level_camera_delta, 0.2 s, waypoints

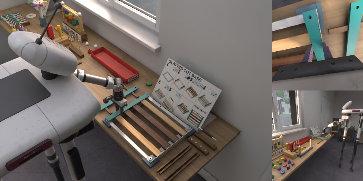R -102 1261 1166, 1 100 0, -66 0 75, 32. Base. Camera 1310, 0 68 73, 100 0 0

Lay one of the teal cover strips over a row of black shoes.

R500499500500499500512 B500500500
